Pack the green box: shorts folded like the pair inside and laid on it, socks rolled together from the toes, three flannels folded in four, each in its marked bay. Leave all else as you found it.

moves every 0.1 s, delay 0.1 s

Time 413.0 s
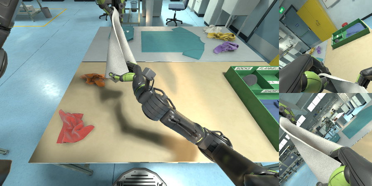C550 R479572340409509541541500591045t515517624i521577625m504577625r488578621l472579609e570614279 L482532355520598507408521467000t517450621i523441627m503447624r487450622l473448609e410536303 E500550

hold
hold
hold
hold
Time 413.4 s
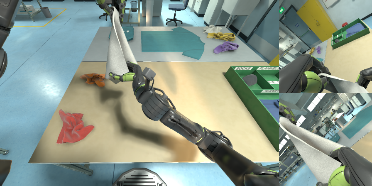C550 R479572340409509541541500591045t515517624i521577625m504577625r488578621l472579609e570614280 L482532355520598507408521467000t517450621i523441627m503447624r487450622l473448609e410536303 E500550

hold
hold
hold
hold
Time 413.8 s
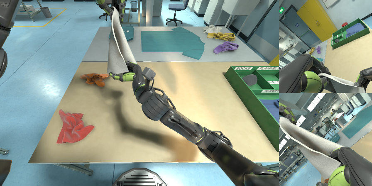C550 R479572340409509541541500591045t515517624i521577625m504577625r488578621l472579609e570614280 L482532355520598507408521467000t517450621i523441627m503447624r487450622l473448609e410536303 E500550

hold
hold
hold
hold
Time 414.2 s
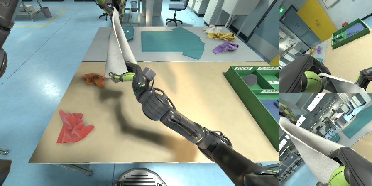C550 R479572340409509541541500591045t515517624i521577625m504577625r488578621l472579609e570614280 L482532355520598507408521467000t517450621i523441627m503447624r487450622l473448609e410536303 E500550

hold
hold
hold
hold
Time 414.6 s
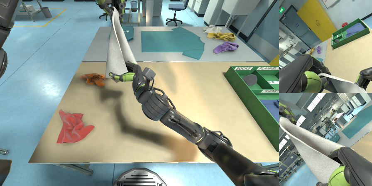C550 R479572340409509541541500591045t515517624i521577625m504577625r488578621l472579609e570614280 L482532355520598507408521467000t517450621i523441627m503447624r487450622l473448609e410536303 E500550

hold
hold
hold
hold
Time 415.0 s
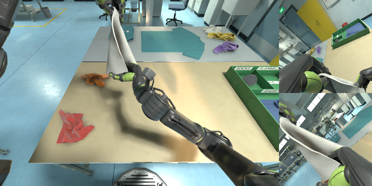C550 R479572340409509541541500591045t515517624i521577625m504577625r488578621l472579609e570614280 L482532355520598507408521467000t517450621i523441627m503447624r487450622l473448609e410536303 E500550

hold
hold
hold
hold
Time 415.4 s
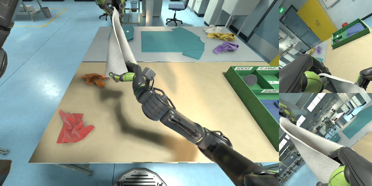C550 R479572340409509541541500591045t515517624i521577625m504577625r488578621l472579609e570614280 L482532355520598507408521467000t517450621i523441627m503447624r487450622l473448609e410536303 E500550

hold
hold
hold
hold
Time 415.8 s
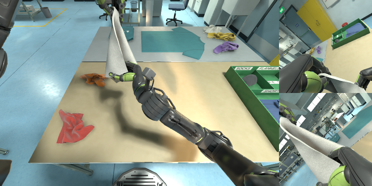C550 R479572340409509541541500591045t515517624i521577625m504577625r488578621l472579609e570614280 L482532355520598507408521467000t517450621i523441627m503447624r487450622l473448609e410536303 E500550

hold
hold
hold
hold
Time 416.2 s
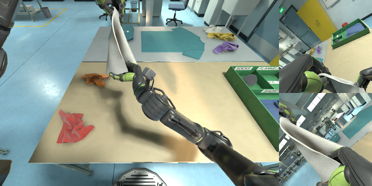C550 R479572340409509541541500591045t515517624i521577625m504577625r488578621l472579609e570614280 L482532355520598507408521467000t517450621i523441627m503447624r487450622l473448609e410536303 E500550

R503499500500498500500t500504500i500498500m500499500r500494500l500494500
R506499501500496500500t501512498i500494499m500497499
R508499502500495501500t500504500i500495500m500495500r500496500l500497500
R508499502500495501500t501506499m500498500r500497500l500497500
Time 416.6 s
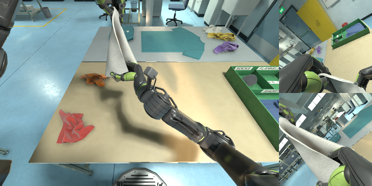C550 R480572341408509538539500592039t515521624i521575625m504576625r488573621l472575609e572613280 L482532355520598507408521467000t517450621i523441627m503447624r487450622l473448609e410536303 E500550

R507499502500495500500t501515496i500492498m500495499r500496500l500497500
R507499501501496500500t500502500i500499500m500499500r500496500l500496500
R505498500t501511497i500493499m500495499r500496500l500497500
R502499499500499500500t499491502i500501501m500499501r500501500l500501500
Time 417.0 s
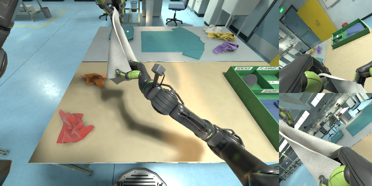C550 R482572342406508532532500595021t516533622i521568624m504571624r488569621l472571609e579611280 L482532355520598507408521467000t517450621i523441627m503447624r487450622l473448609e409536303 E500550

Rt500502500i500499500m500499500r500498500l500498500
R500499499t500508499i500496500m500498500r500498500l500497500
Rt500494502i500502501m500500501r500502500l501501500
Rt499491502
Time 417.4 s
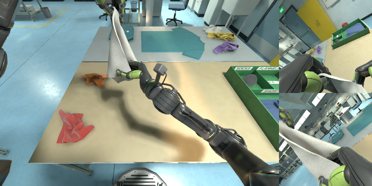C550 R483572342405508531531500595022t516531623i521567625m504569625r488567621l472570609e579610280 L482532355520598507408521467000t517450621i523441627m503447624r487450622l473448609e409536303 E500550

hold
Rt500499500i500498500m500497500r500498500l500498500
Rt500505499i500497499m500498499r500493500l500493500
Rt500502500i500498500m500498500r500496500l500497500
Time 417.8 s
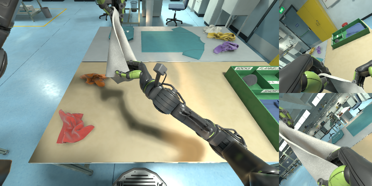C550 R483572342405508531531500595028t515525624i521569626m504569626r488570621l473571609e579610280 L482532355520598507408521467000t517450621i523441627m503447624r487450622l473448609e409536303 E500550

Rt501506499i500496499m500498499r500494500l500495500
Rt502518494i500490497m500495498
Rt500501500i500499500m500499500r500497500
Rt501509497i500496499m500497499l500498500
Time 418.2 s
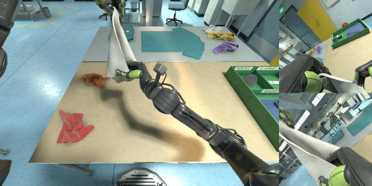C550 R483572342405508531531500595013t516535623i521562624m504565624r488562621l473564610e579610280 L482532355520598507408521467000t517450621i523441627m503447624r487450622l473448609e409536303 E500550

Rt499492503i500505502m500502501l500500499
Rt500504499i500498500m500499500r500499500l500499500
Rt499493502i500503501m500501501
Rt499497502i500498501m500496501
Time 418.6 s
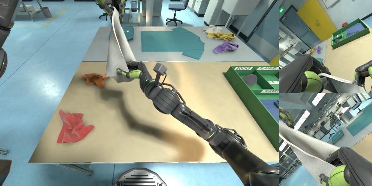C550 R483572342405508531531500595012t516536623i521562625m504564625r488561621l473563609e579610280 L482532355520598507408521467000t517450621i523441627m503447624r487450622l473448609e409536303 E500550

Rt500504499i500497499m500499499r500499500l500499500
Rt500499501i500499500m500499500r500501500l500501500
Rt501507498i500496499m500498499r500496500l500496500
Rt500496501i500502501m500501501r500498500l500498500
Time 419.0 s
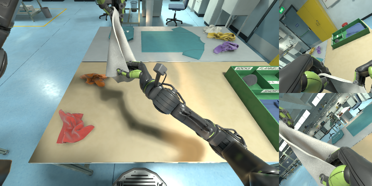C550 R483572342405508531531500595009t515537623i521560625m504562624r488560621l472562609e579610280 L482532355520598507408521467000t517450621i523441627m503447624r487450622l473448609e409536303 E500550

Rt500504499i500498500m500499500r500497500l500497500
Rt501511496i500494498m500497499
Rt503524490i499487495m500494497
Rt504529485i499484493m500491497r500499500
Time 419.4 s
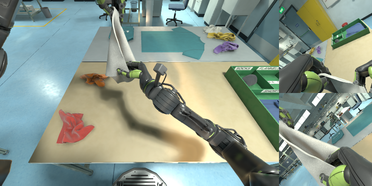C550 R483572342405508531531500595007t515538623i521559625m504562625r488558621l472559609e579610280 L482532355520598507408521467000t517450621i523441627m503447624r487450622l473448609e409536303 E500550

Rm500493497l500499500
Rt504528485i499483493m500493498r500499500
Rt504529484i499482492m501492497r500498500l500498500
hold
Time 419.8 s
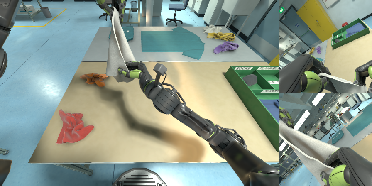C550 R483572342405508531531500595001t515542622i520558625m504558624r488556621l472558609e579610280 L482532355520598507408521467000t517450621i523441627m503447624r487450622l473448609e409536303 E500550

Rt505530484i500481492r500498500l500498500
hold
Rm500492497
Ri500480492
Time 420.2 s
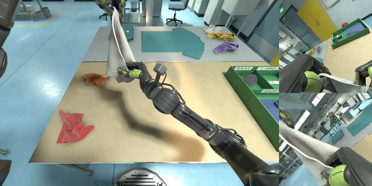C550 R483572342405508531531500595000t515543622i519559625m505558624r488554622l472556610e579610280 L482532355520598507408521467000t517450621i523441627m503447624r487450622l473448609e409536303 E500550

Rm500491496r500499500
Rl500499500
Rt506530483i503479491
hold
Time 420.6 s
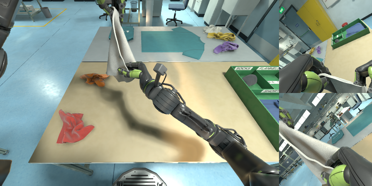C550 R483572342405508531531500595000t514543622i516559625m504558624r488553622l472555610e579610280 L482532355520598507408521467000t517450621i523441627m503447624r487450622l473448609e409536303 E500550

hold
hold
hold
hold
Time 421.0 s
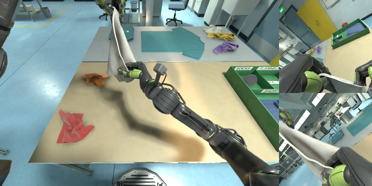C550 R483572342405508531531500595000t513543622i516559625m504558624r488553621l472555609e579610280 L482532355520598507408521467000t517450621i523441627m503447624r487450622l473448609e409536303 E500550

hold
hold
hold
hold
hold
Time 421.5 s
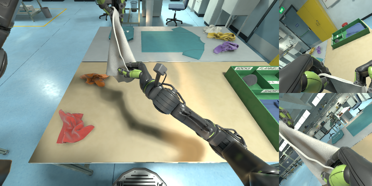C550 R483572342405508531531500595000t514543622i516559625m504558624r488553621l472555609e579610280 L482532355520598507408521467000t517450621i523441627m503447624r487450622l473448609e409536303 E500550

hold
hold
hold
hold
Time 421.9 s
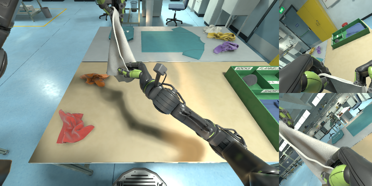C550 R483572342405508531531500595000t514543622i516559625m504558624r488553621l472555609e579610280 L482532355520598507408521467000t517450621i523441627m503447624r487450622l473448609e409536303 E500550

hold
R511500498500499494500 L501503497499495499500
R522501498500498489500e531478508 L501508496499490498500
R526501498501497486500 L502509496499488498500
R525501499501497486500 L502508495498488498500
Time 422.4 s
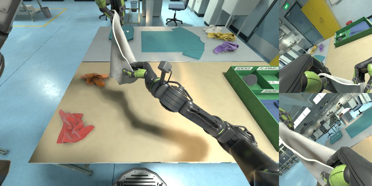C550 R487572341406516530530498595000t514543622i516559625m504558624r488553621l472555609e586606282 L482534354521598507411522460000t517450621i523441627m503447624r487450622l473448609e407538302 E500550

R524499499500497486500 L502509495498488497500
R523497500500498486500 L501510496498488497500
R522496500501498486500 L500509496498489498500
R521496500501497487500 L501508495498489498500
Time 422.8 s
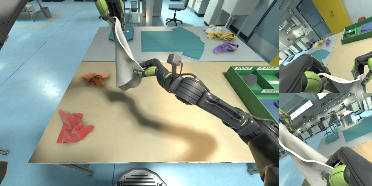C550 R498573342411537526525491596000t514543622i516559625m504558624r488553621l472555609e598595284 L483539353523597508422524442000t517451621i523441627m503447624r487450622l473448609e402541300 E500550

R520495500500497487500e521469502 L501509495499488498500e491500494
R519494501500497486500 L501509495499488498500
R518493501501497486500 L501508496499488498500
R517493501501497486500 L501509496498488498500
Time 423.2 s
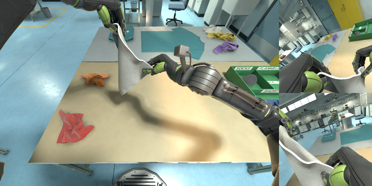C550 R507572342419555523518486597000t514543622i516559625m504558624r488553621l472555609e607582284 L483543352524596510434524429000t517451621i523441627m503447624r487450622l473448609e398541297 E500550

R516492501500498486500 L501509496498488497500
R515491502500498486500 L500509496498488497500
R514490502500497486500 L500509495498488498500
R514490502501497486500 L501509495498488498500
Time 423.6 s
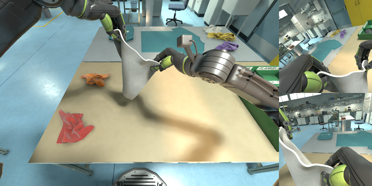C550 R513570343430568521512482598000t514543622i516559625m504557624r488553621l472555609e611573285 L484547351526596512447524419000t517451621i523441627m503447624r487450622l473448609e396542296 E500550

R512489502501497487500 L501509495499488498500
R510489503500497487500 L501509495499488498500
R509488503500498486500 L501509496498488498500
R509488503501498486500 L501509496498488498500
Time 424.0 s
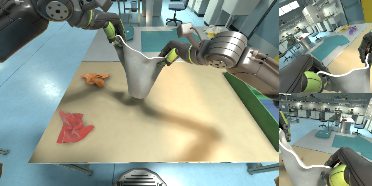C550 R520566345446582518503480598000t514543622i516559625m504557624r488553621l472555609e612565287 L484552349527595515465524409000t517451621i523441627m503447624r487450622l473448609e396543295 E500550

R508487503501497486500 L501509495498488498500
R506486503501497486500 L501509495498489498500
R505486503501498486500 L501509495498489498500e503498502
R504487503500498487500e492480509 L501508496499489498500
